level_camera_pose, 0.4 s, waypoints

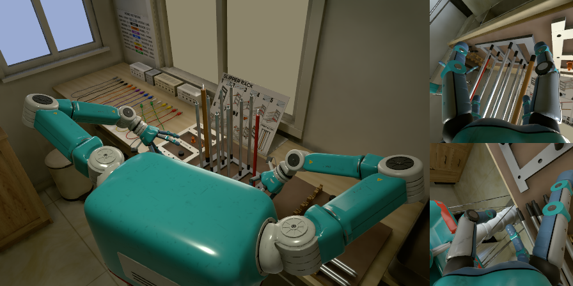R 109 795 732, -63 77 4, 61 53 -58, 27, tips 0 -20 123, 96 0 109, 0 20 123, -95 0 110. L -211 755 957, 74 66 -14, -56 72 41, 126, tips 0 73 123, 73 0 123, 0 -73 123, -73 0 123. Base. Camera 946, -2 61 80, 100 3 0
R527699433437577504561553442027t500500500i500500500m500500500r500500500 L447689489574566486444572541126t500500500i500500500m500500500r500500500 B500500500

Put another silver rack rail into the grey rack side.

R540705424460591491592540497027i501500499r499500499 Li499500500r501500500
